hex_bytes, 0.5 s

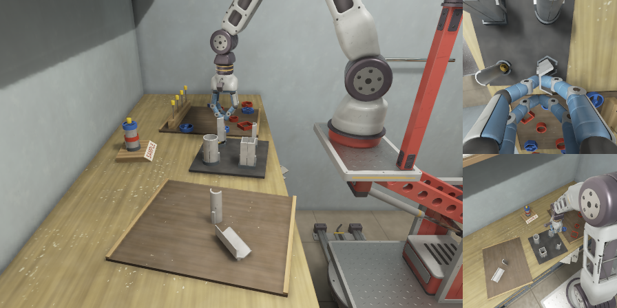R -20 407 1048, 0 100 0, -99 0 15, 0, tips 18 -6 146, 18 7 146, -18 3 146, -18 -7 146. Base. Camera 531, 0 48 88, 100 -1 0

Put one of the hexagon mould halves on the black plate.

7FE7F68617D080680CFFF800800800800800800800800800800800800800800800
